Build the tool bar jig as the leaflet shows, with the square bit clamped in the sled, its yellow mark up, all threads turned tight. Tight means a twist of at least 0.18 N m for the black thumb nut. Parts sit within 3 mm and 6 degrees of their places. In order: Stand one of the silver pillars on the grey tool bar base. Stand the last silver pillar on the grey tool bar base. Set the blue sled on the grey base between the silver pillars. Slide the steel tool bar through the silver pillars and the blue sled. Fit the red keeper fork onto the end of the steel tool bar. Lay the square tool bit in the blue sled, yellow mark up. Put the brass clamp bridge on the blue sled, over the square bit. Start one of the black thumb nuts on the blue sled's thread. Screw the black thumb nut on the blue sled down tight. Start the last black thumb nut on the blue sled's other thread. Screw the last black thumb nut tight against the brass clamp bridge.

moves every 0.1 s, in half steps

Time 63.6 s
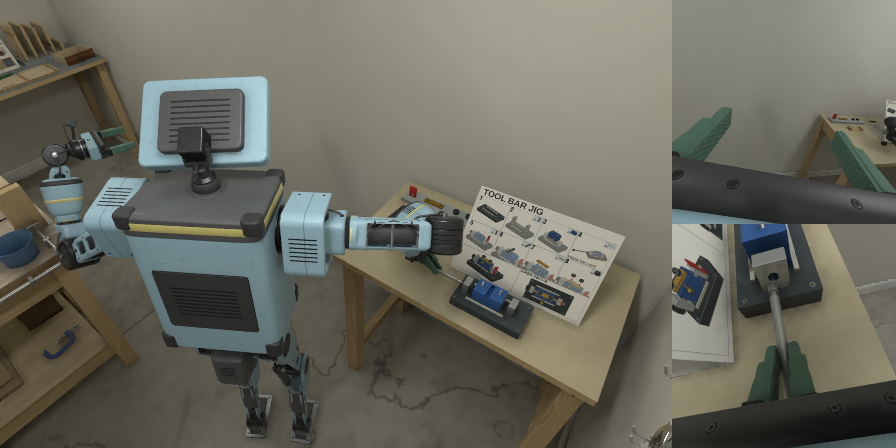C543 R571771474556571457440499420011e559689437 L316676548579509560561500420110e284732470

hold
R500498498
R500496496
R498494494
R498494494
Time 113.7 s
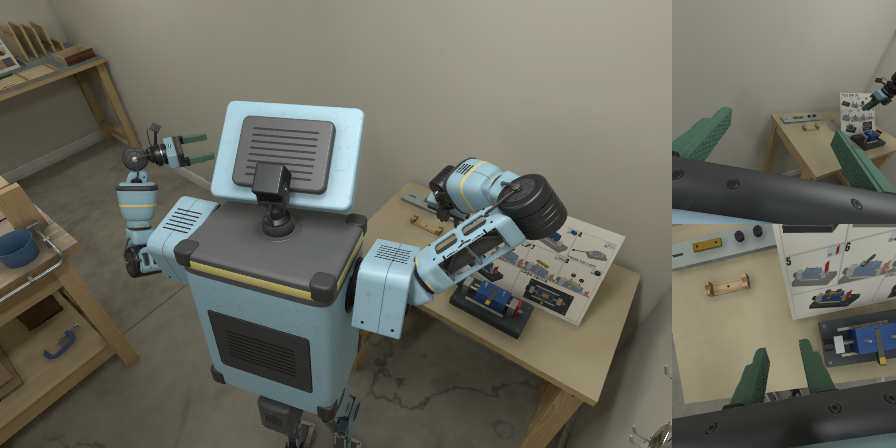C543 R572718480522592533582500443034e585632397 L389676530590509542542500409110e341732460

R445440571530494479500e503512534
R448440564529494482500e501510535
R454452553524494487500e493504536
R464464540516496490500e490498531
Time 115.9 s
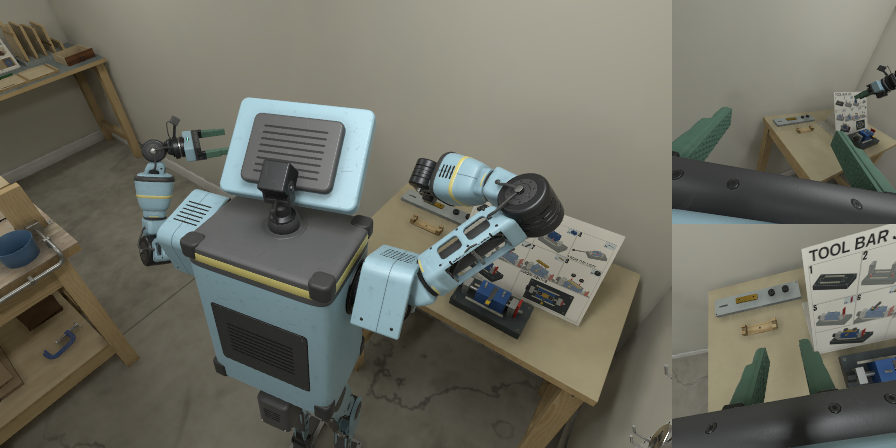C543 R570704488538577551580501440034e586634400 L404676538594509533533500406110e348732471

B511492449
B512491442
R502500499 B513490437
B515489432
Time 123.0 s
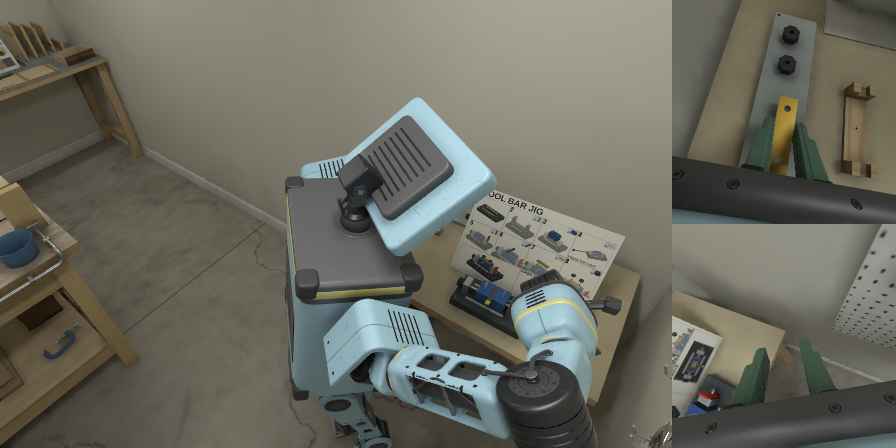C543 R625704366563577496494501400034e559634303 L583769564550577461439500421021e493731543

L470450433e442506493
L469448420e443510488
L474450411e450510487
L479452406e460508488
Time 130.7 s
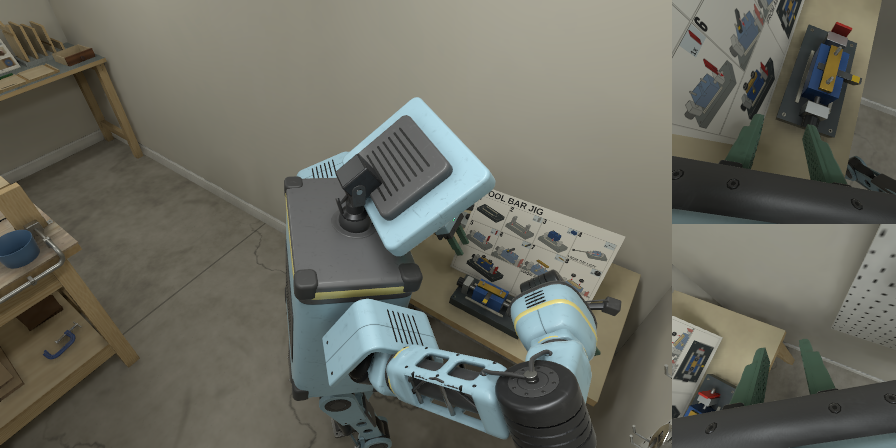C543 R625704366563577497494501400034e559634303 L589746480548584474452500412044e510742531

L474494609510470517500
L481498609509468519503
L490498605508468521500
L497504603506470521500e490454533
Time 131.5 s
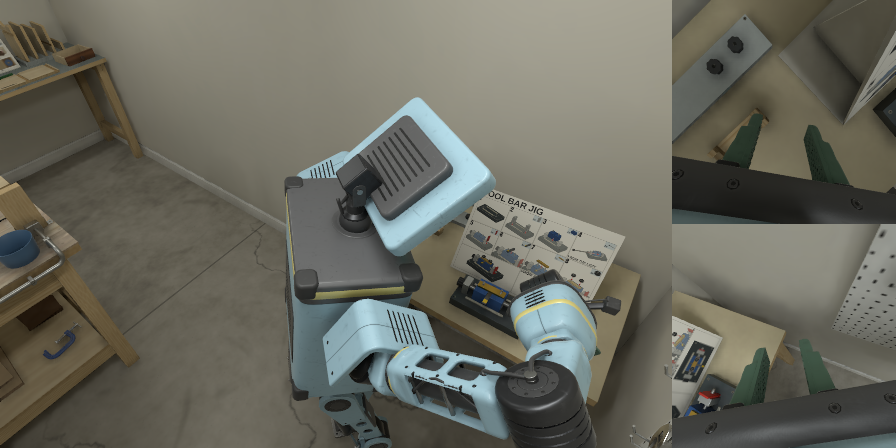C543 R625704366563577497494501400034e559634303 L588747525526597500498500400047e504724546

L532526591500470521500e538486499
L537534586500470521500e547490495
L545540582501468519500e555486491
L548550577499470518500
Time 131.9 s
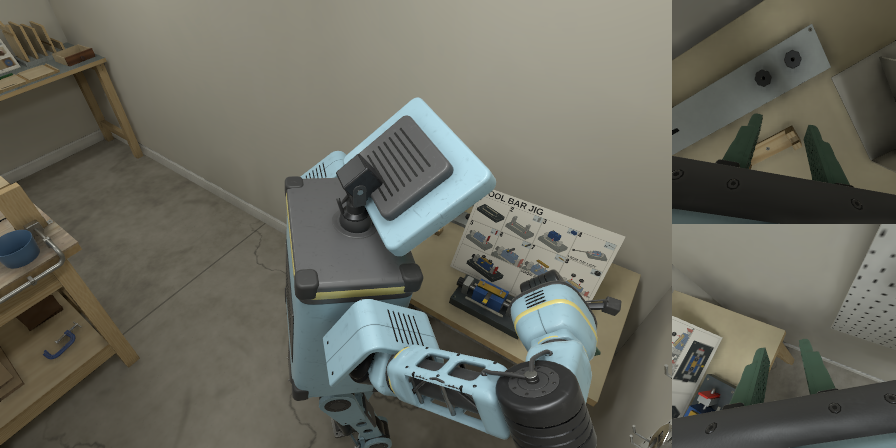C543 R625704366563577496494501400034e559634303 L596756544510600503522501402047e514720545

L546558563497474516500
L537566546496478513500
L524556526497484510500
L512540510500490506500
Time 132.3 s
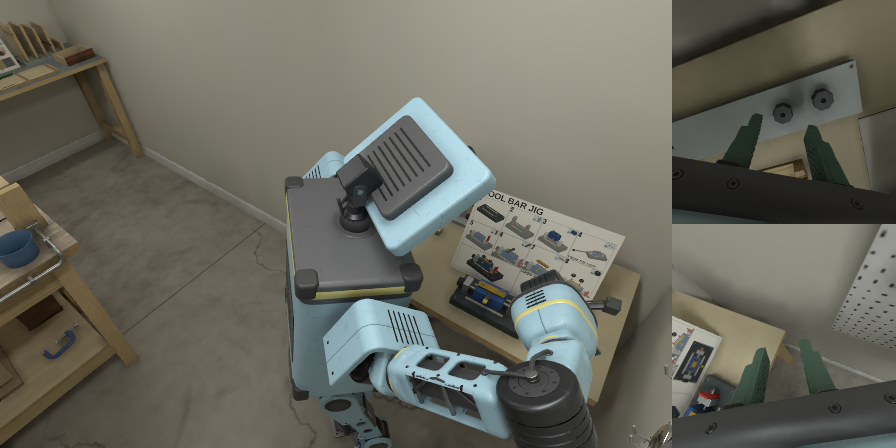C543 R625704366563577496494501400034e559634303 L602768553499600500536500407047e527721540

L506526502
L502518499500498500500
hold
L500504500
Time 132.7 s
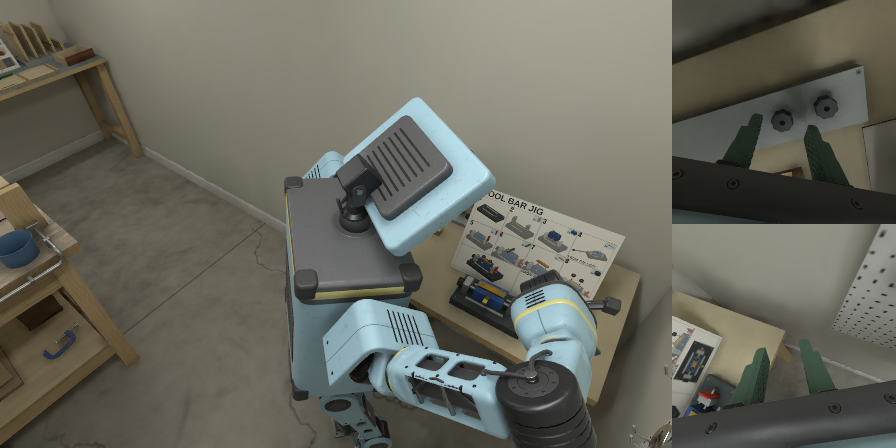C543 R625704366563577496494501400034e559634303 L603771553498600500538501407047e528722538

hold
L500500500
hold
L500500500501496498500
L500502500501490498500
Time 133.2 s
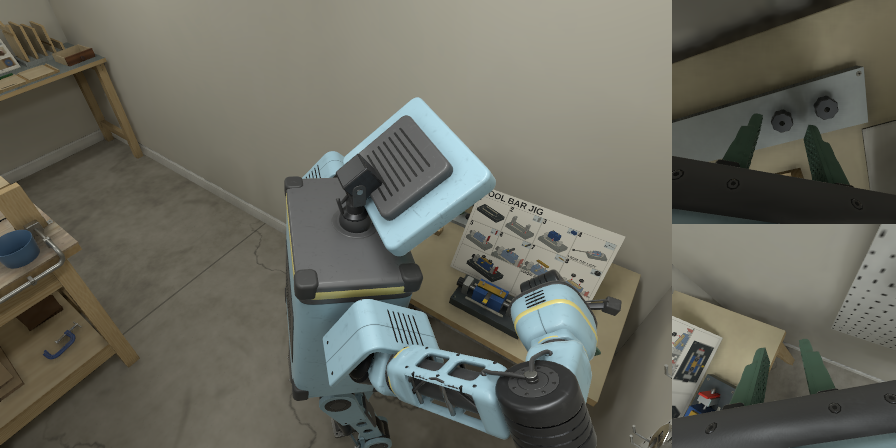C543 R625704366563577497494501400034e559634303 L602771553499600501540501408047e528722538

L498508501501484498500
L498514501499482498500
L499524502499488498500
L500530500500494500500
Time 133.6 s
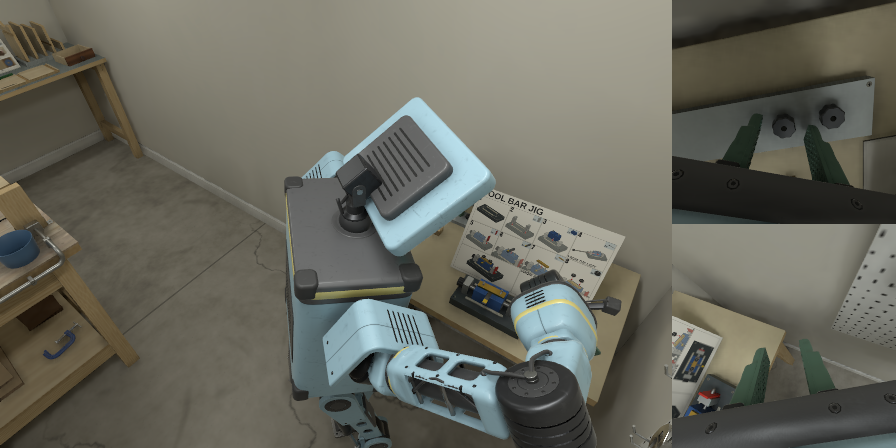C543 R625704366563577497494501400034e559634303 L602775554500600500549500413047e527724538

L500526500
L500516500500498500460
L500508500500500500460
L500508500500500500460
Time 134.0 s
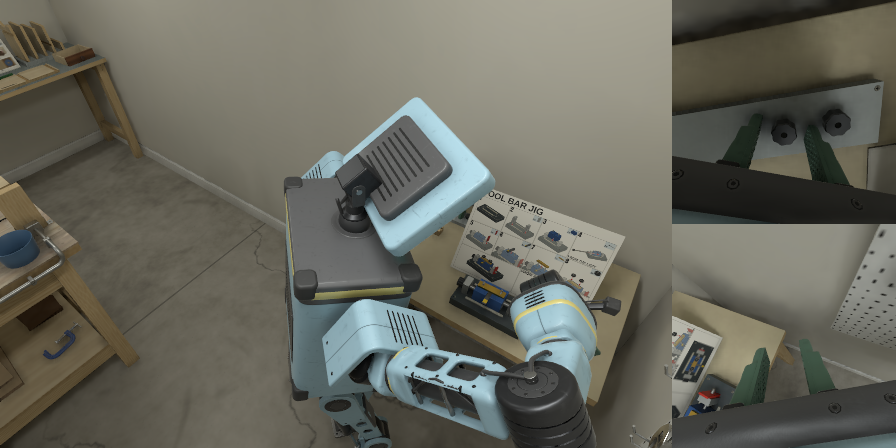C543 R624704366563577497494501400034e559634303 L602778554500600500550500413047e527725537

hold
hold
hold
L500508500500500500467
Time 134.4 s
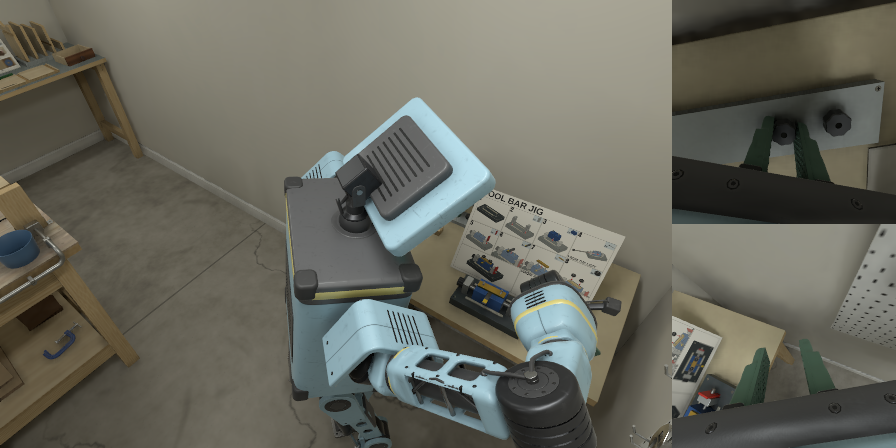C543 R625704366563577497494501400034e559634303 L602778554500600500550500414023e527725537

hold
hold
L501494498
L497480497
L481464488
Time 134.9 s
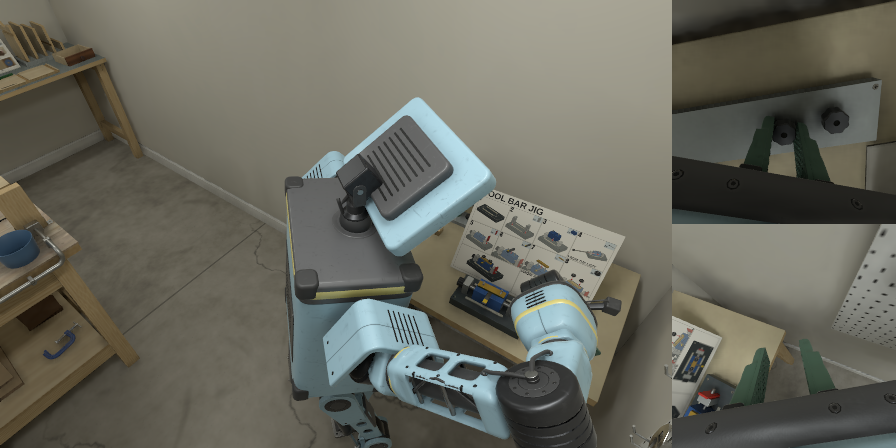C543 R625704366563577496494501400034e559634303 L602776553500600500550500413023e526724538

L461460478
L443458460500498500500
L432452447500494500500
L434452435498486501500e442482529
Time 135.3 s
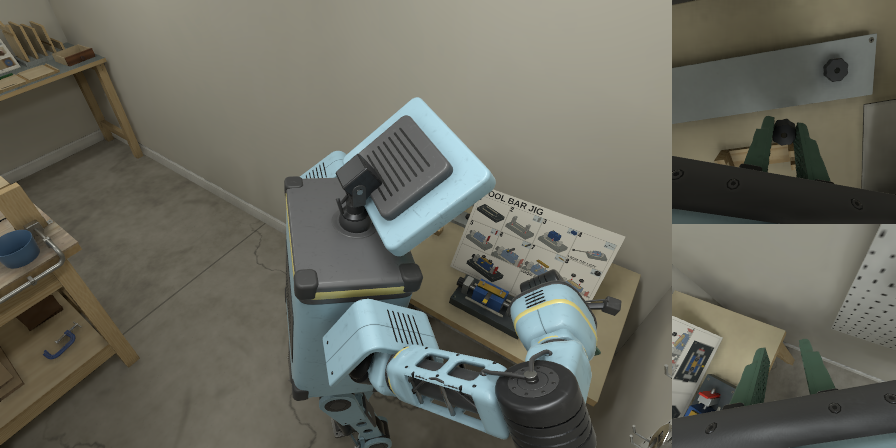C543 R625704366563577497494501400034e559634303 L591766545501600501552500415023e514723544

L439454424498476501500e456466531
L449458416498468501500e471462527
L458462409498466501500e488462519
L471466406498464501500e510474509
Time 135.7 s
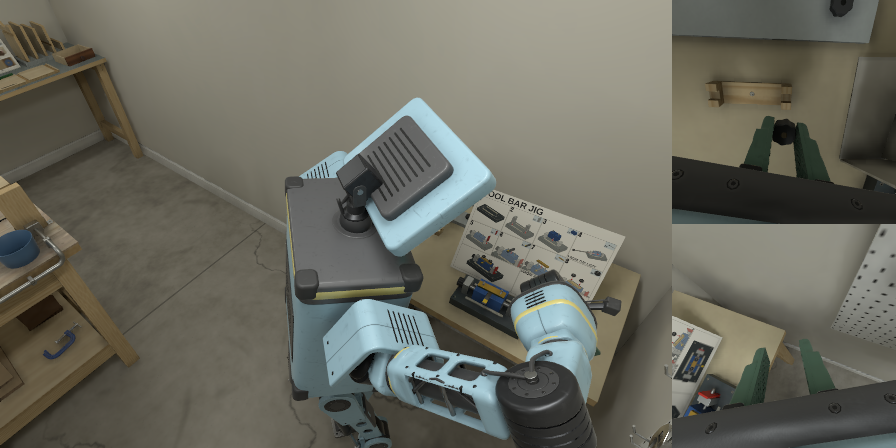C543 R625704366563577496494501400034e559634303 L580756527501600501569500428023e507716550

L482470403498462501500e527484500
L494480400498462501500e546488493
L505478404498464499500e558486488
L511486405498464501500e566488482
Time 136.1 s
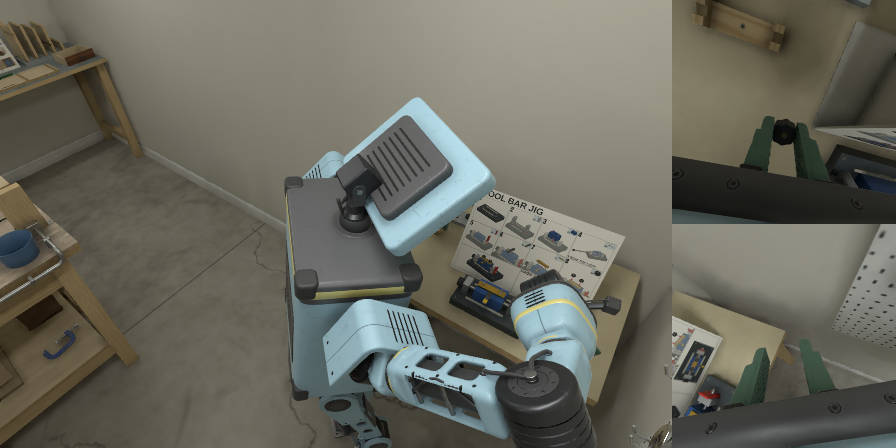C543 R625704366563577496494501400034e559634303 L578751506501600501587500450023e516713548

L519490408498462499500e574486476
L525494407498462499500e578486469
L529498406500464500500e581490459
L538498407500464500500e582496449
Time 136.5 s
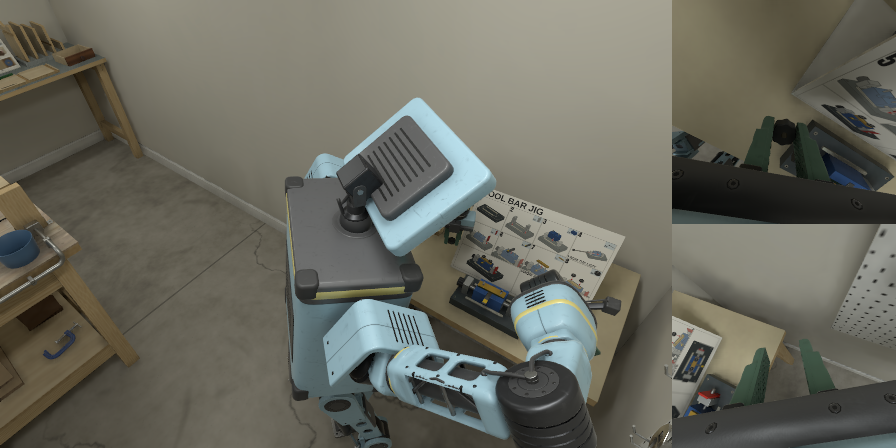C543 R625704366563577496494500400034e559634303 L583749485500600501597500476023e533710541

L541502408498462499500e578504439
L544508407498462499500e577498437
L548508408498466499500e572496431
L547510416500470500500
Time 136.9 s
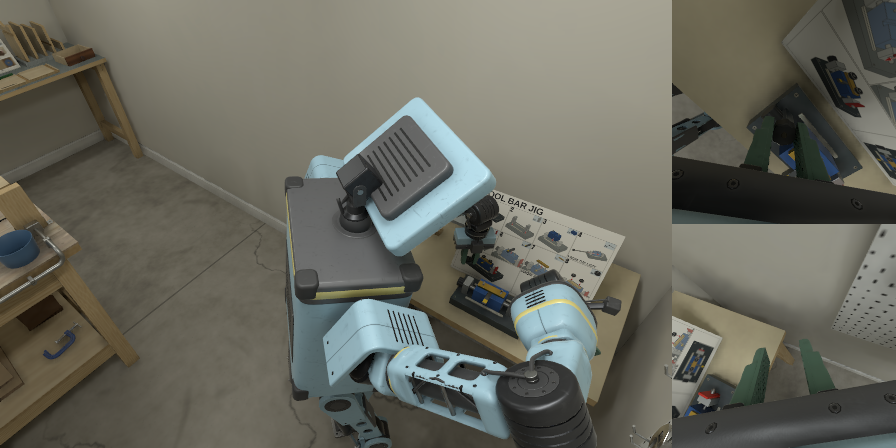C543 R625704366563577496494501400034e559634303 L593751465500600500600500504023e550710527

L543512425500474500500
L533510445499480498500
L522508467499488498500
L511510484
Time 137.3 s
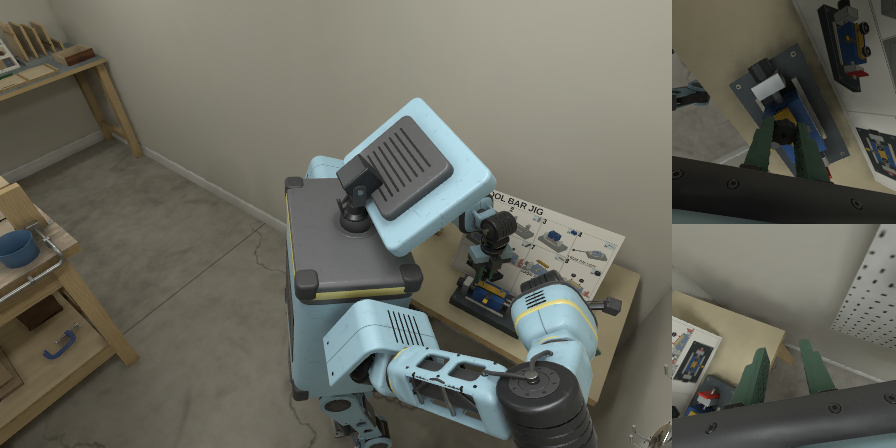C543 R625704366563577496494501400034e559634303 L601753452500600500598500519023e558711515

L504512495500498500500
L500508500
hold
hold
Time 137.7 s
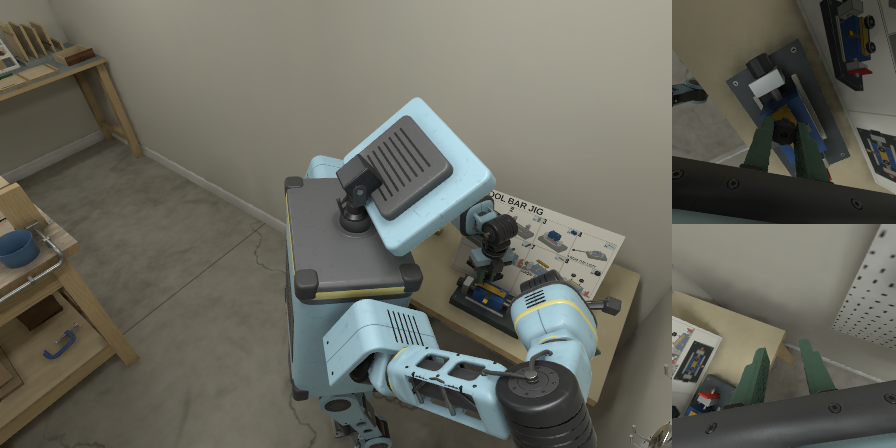C543 R625704366563577497494501400034e559634303 L601755452500600500598500520023e558712514

L500500500
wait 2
L502500501499500502500
hold
L502500499
L502502499
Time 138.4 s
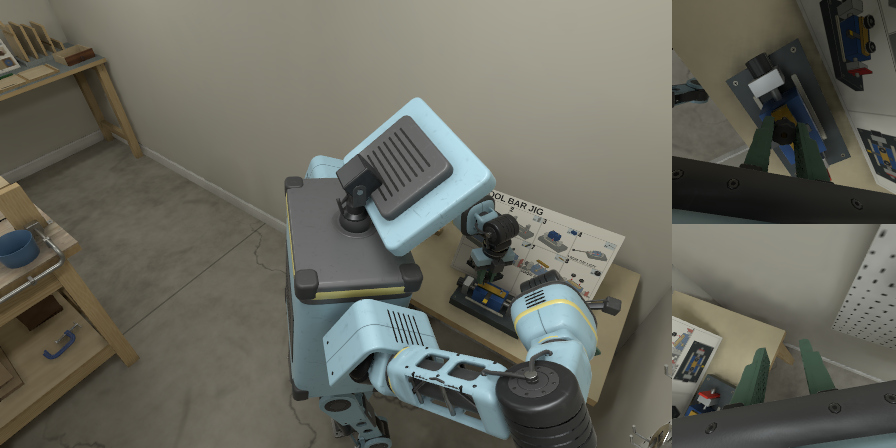C543 R625704366563577496494501400034e559634303 L602755452499600500598501520023e559712514

L500506500
L499508502
L499508502
L500508500
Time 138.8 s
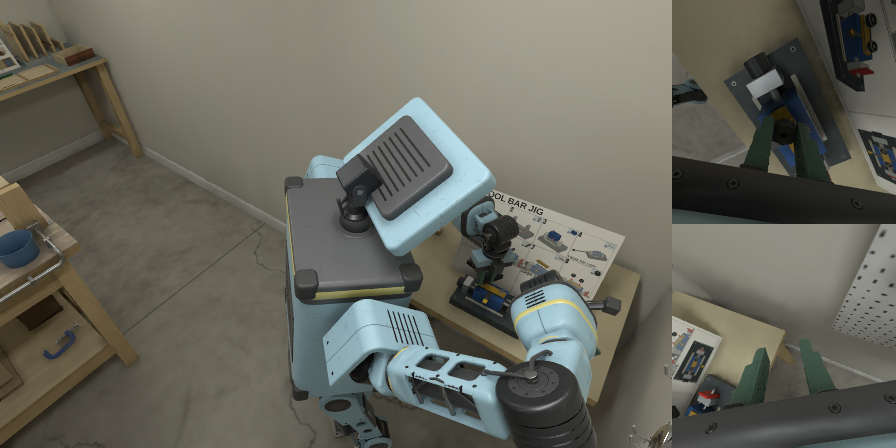C543 R625704366563577496494501400034e559634303 L602756452499600500598500520023e558713514

L500506500
hold
L500502500
hold
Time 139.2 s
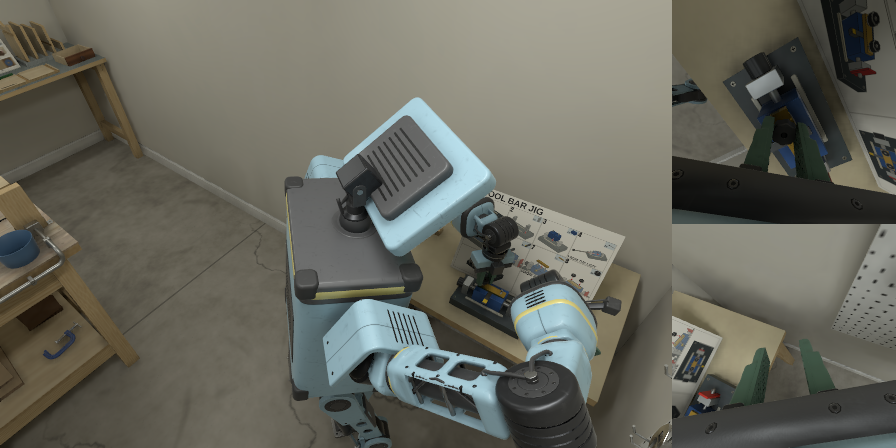C543 R625704366563577496494501400034e559634303 L602757452499600500598501520023e558713514

L500500500
hold
L500502500
L500508500
L500510500
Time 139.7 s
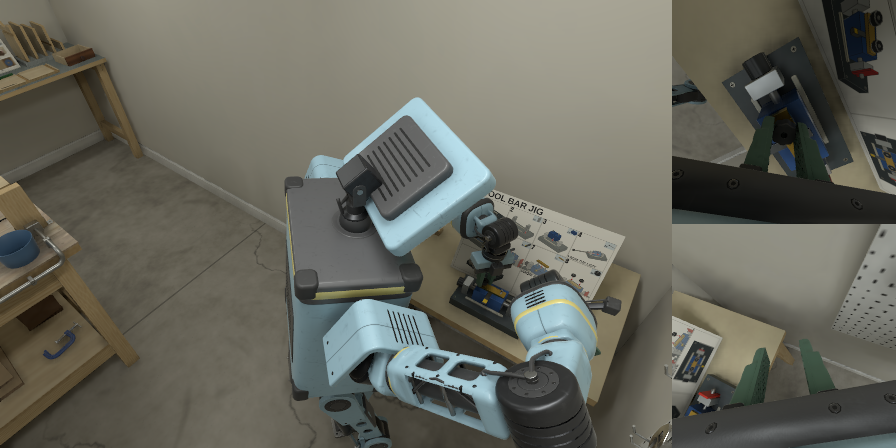C543 R625704366563577496494501400034e559634303 L602758452499600500598501520023e558714514

L500510500500508500500
L500506500500544500500
L500506500499584502500
L500506500499604502500
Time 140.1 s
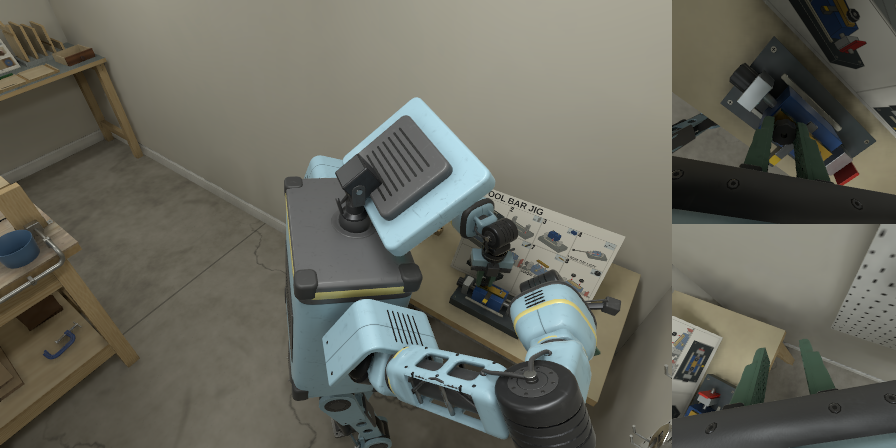C543 R624704366563577496494501400034e559634303 L602758452499600500597501478023e558712514

L500506500498608499500
L500506500498608499500
L500506500499608502500
L500506500500608500500
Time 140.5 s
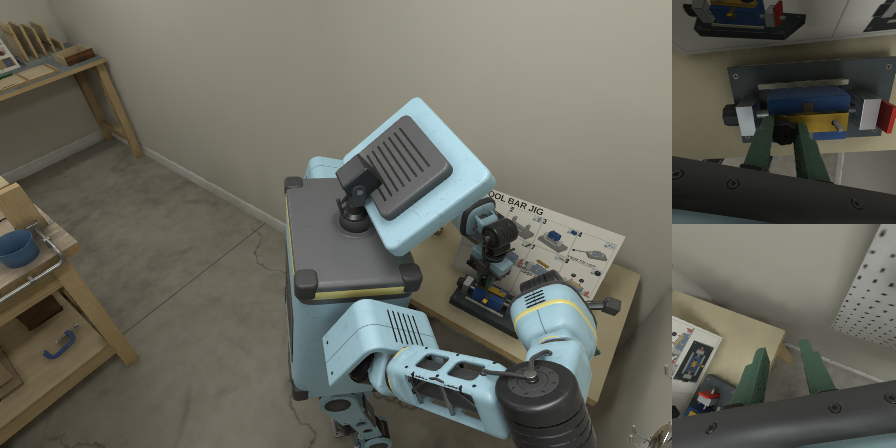C543 R624704366563577496494501400034e559634303 L602758452499600500551500414023e559709515

L500506500500608500500
L499506502499608502500
L499506502499608502500
L500506500500608500500
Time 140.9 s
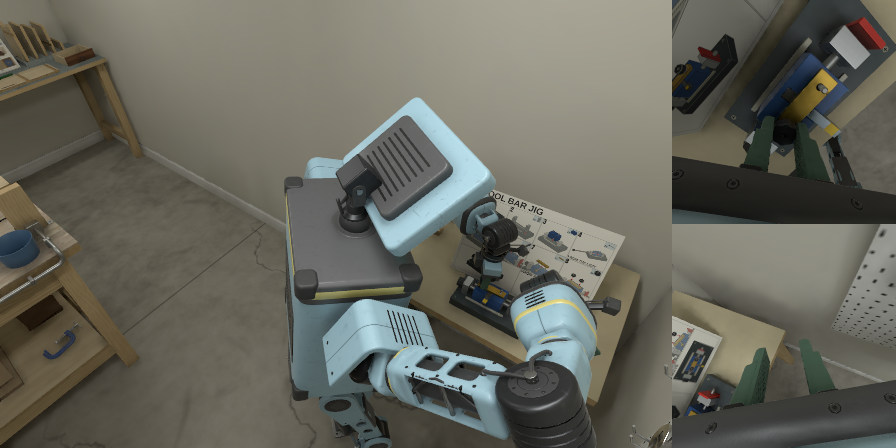C543 R625704366563577496494501400034e559634303 L602758452499600500472500404023e560705516

L500506500500608500500
L500506500499608502500
L500506500499608502500
L500506500500608500500
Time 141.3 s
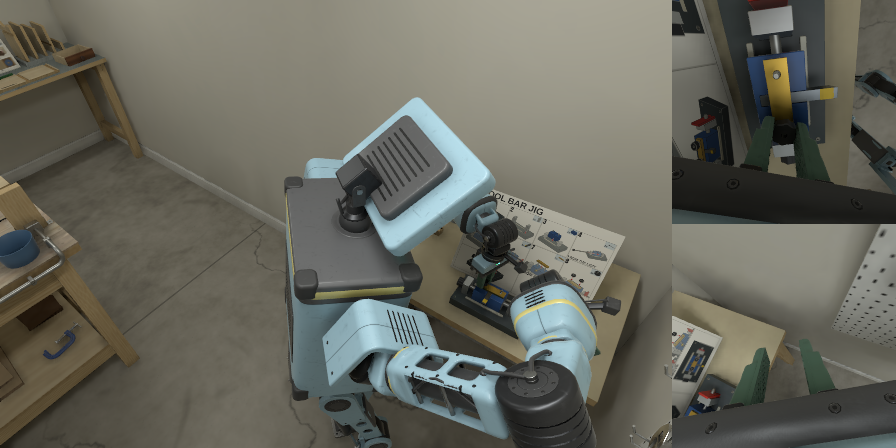C543 R624704366563577496494501400034e559634303 L602758452499600500411500454023e561703516

L500506500499608502500
L500506500499608502500
L498506499498608501500
L498506499499608502500
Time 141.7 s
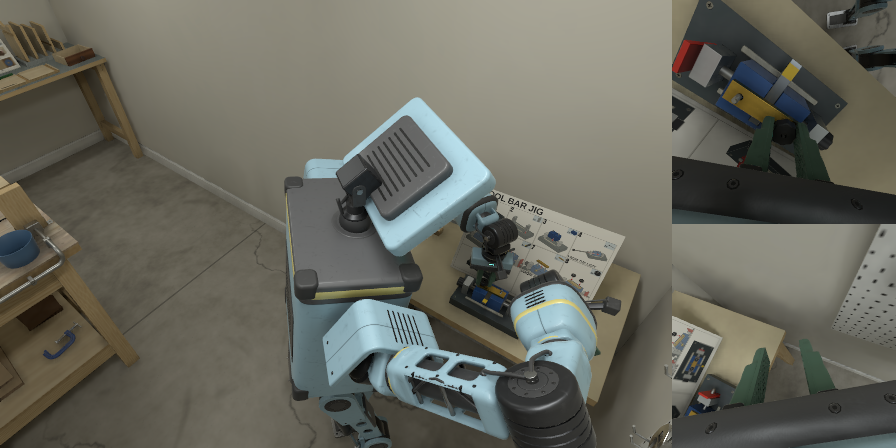C543 R625704366563577496494501400034e559634303 L602758452499600500406499533023e561700516

L498506499500610500500
L498508499498610501500
L498508499499608502500
L498508499500608500500
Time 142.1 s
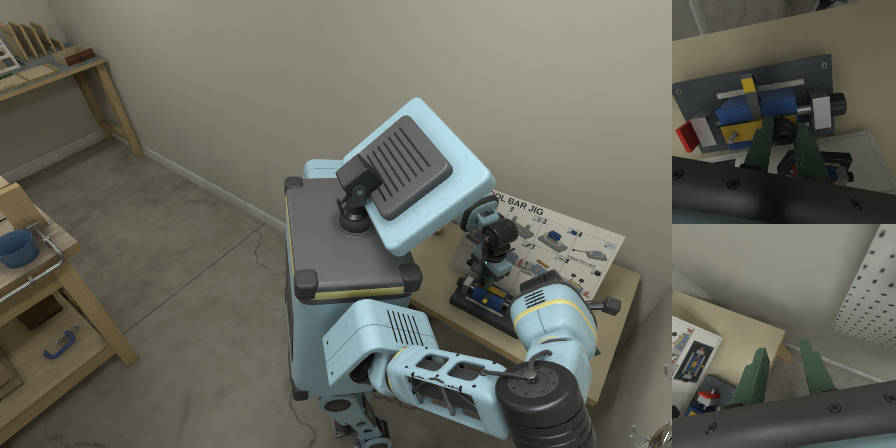C543 R625704366563577497494501400034e559634303 L602758452500600500459500591023e561698517

L498508499499608502500
L498508501499608502500
L498508501499608502500
L498508501499608502500
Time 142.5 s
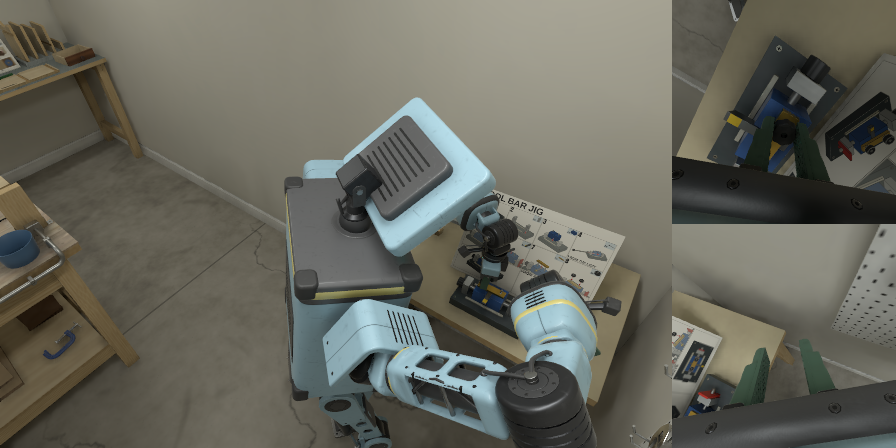C543 R625704366563577497494501400034e559634303 L602758452500600500538500592023e562696516

L498508501499600502500
L498508501499564502500
hold
hold
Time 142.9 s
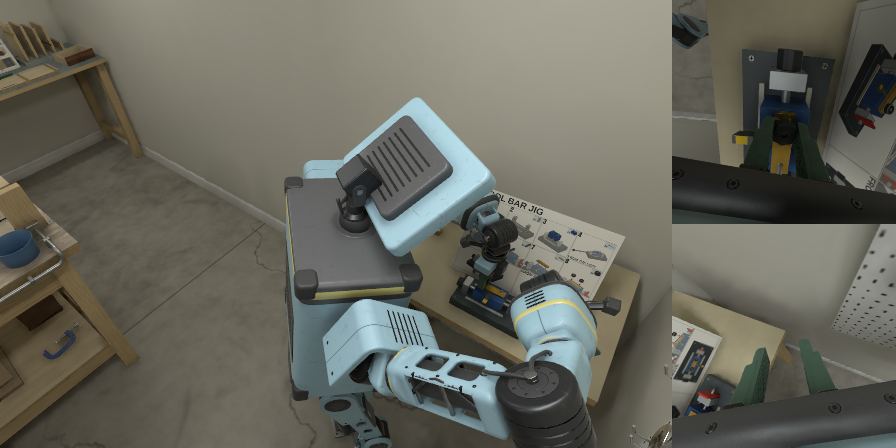C543 R625704366563577497494501400034e559634303 L602758452500600500570500571023e562695517

hold
L498506501499456502510
L498506501499410502500e500504500
L500502500500394500500
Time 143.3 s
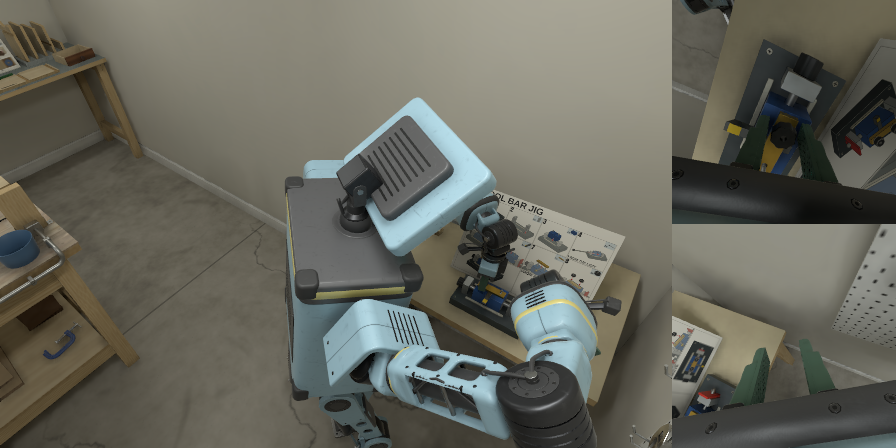C543 R625704366563577496494501400034e559634303 L602759452499600500533500594033e562696517

L501498498500394500500
L498498499500394500500
L500500500502394501500
L500500500502394501500
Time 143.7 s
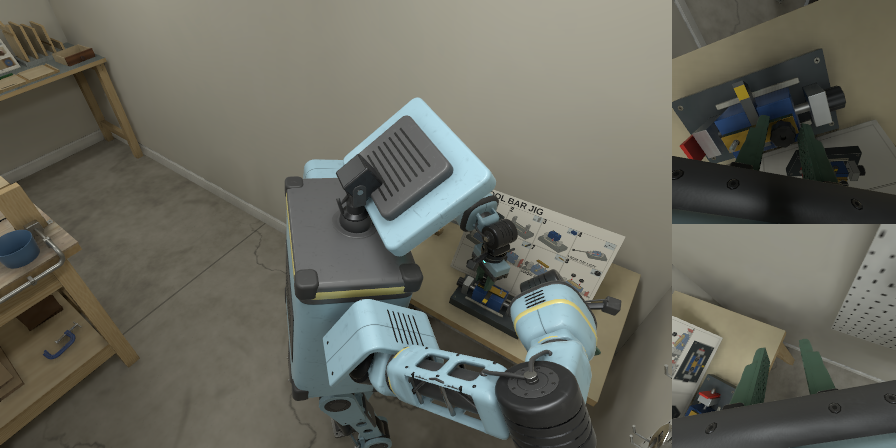C543 R625704366563577497494501400034e559634303 L602759452499600500455499589033e561697517

L500500500500394500500
L500500500500394500500
L500500500500392500500
L500498500500392500500
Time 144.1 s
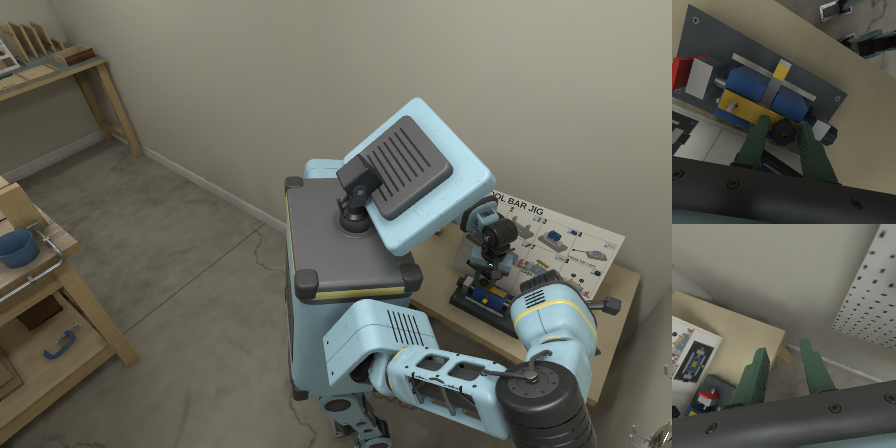C543 R625704366563577497494501400034e559634303 L602759452499600500404499528033e561700517

L500500500502394501500
L500500500502394501500e501504498
L500500500500394500500
L500500500501394498500
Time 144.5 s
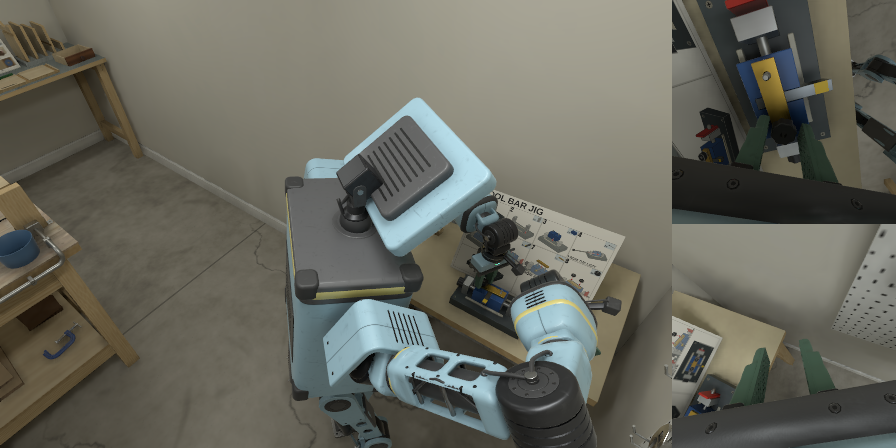C543 R625704366563577496494501400034e559634303 L602758452499600500414499450033e561702517

L500500500502394501500
L501498498500394500500
L500500500500392500500
L500500500500392500500
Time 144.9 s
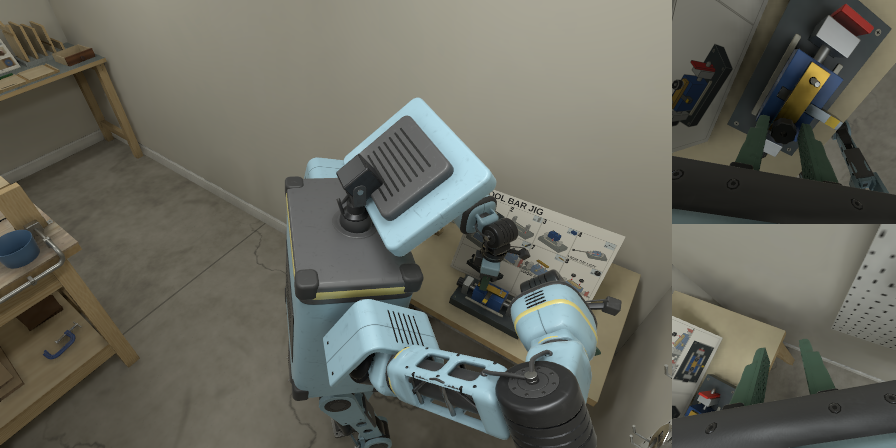C543 R625704366563577497494501400034e559634303 L602758452499600500478500403033e560704516

L500500500500394500500
L500498500502394501500
L502498501502394501500
L502500501500394500500
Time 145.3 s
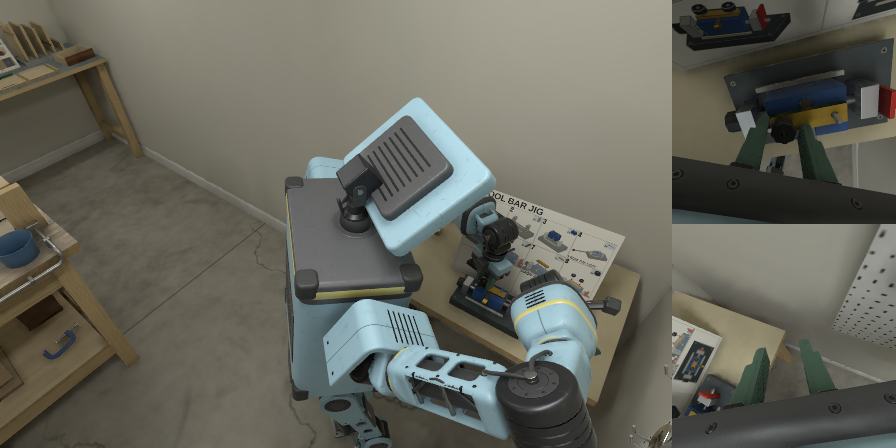C543 R625704366563577497494501400034e559634303 L602758452499600500555500417033e560708515

L500500500500394500500
L500500500500394500500e499508498
L500500500502394501500
L500498500502392501500
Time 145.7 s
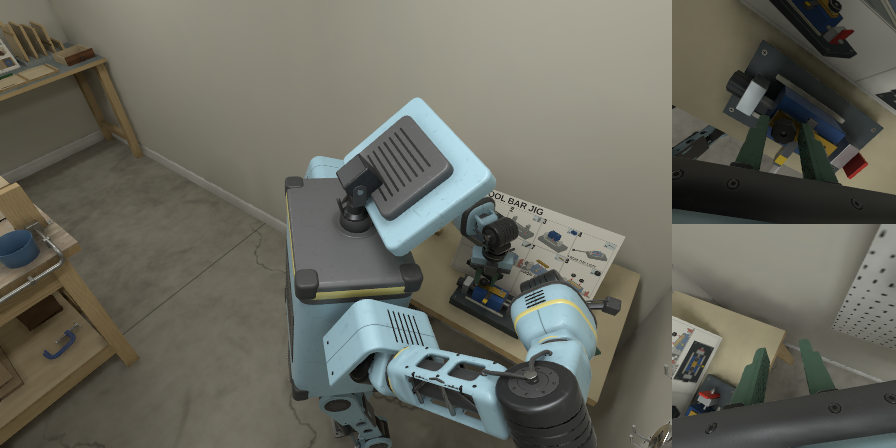C543 R625704366563577496494501400034e559634303 L602758452499600500598501483033e559710515

L501498498500400500480
L500500500500436500500
L500500500500480500500
L500500500500538500500
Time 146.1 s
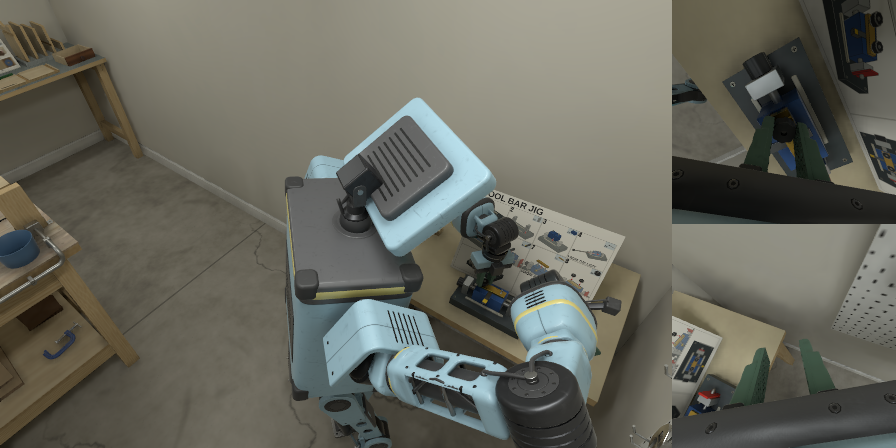C543 R625704366563577497494501400034e559634303 L602758452499600500599501516023e558713514

L500500500500586500500
L500500500500606500500
L500500500500608500500
L500500500500608500500
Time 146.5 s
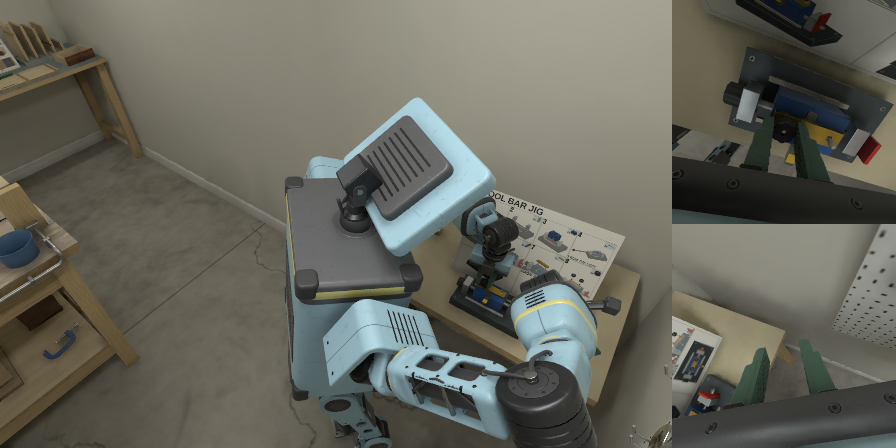C543 R625704366563577496494501400034e559634303 L602758452499600500581501442023e559709515

L500502500498608499500
L498502499498608499500
L498502499500610500500
L498502499500610500500
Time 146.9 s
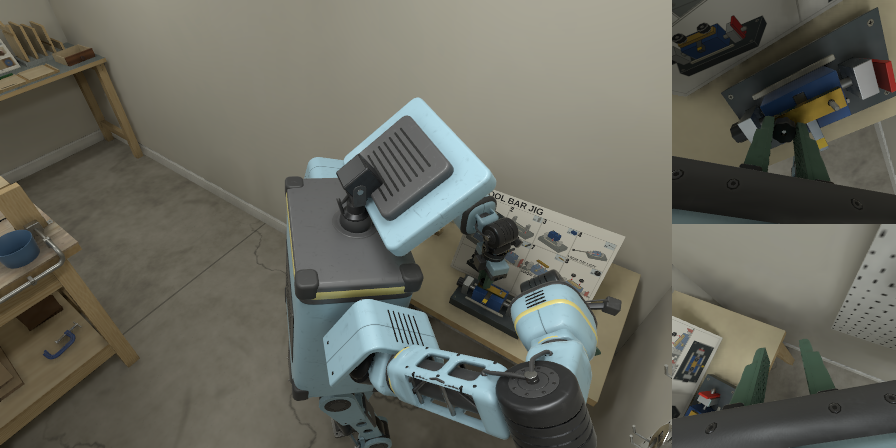C543 R625704366563577496494501400034e559634303 L602758452499600500512500401023e560706516

L500502500499608502500
L500502500499608502500
L500502500498608499500
L500502500498608499500
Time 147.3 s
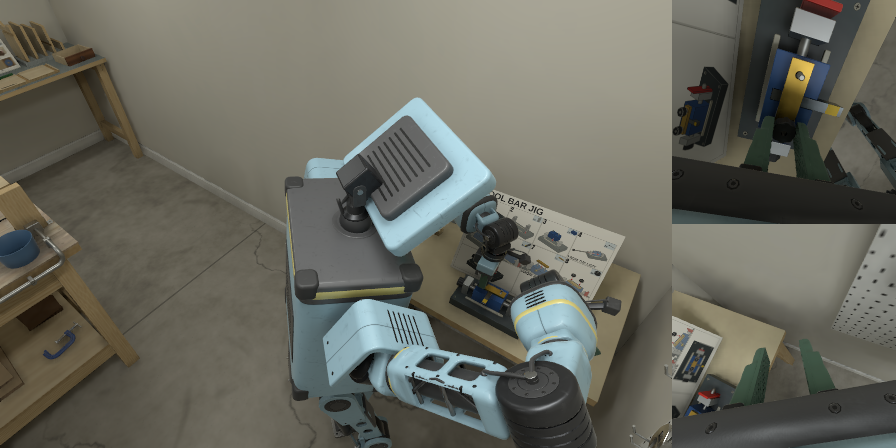C543 R625704366563577496494501400034e559634303 L602758452499600500435500424023e560703516

L498502499499608502500
L498502499499608502500
L498502499498610501500
L498502501498610501500
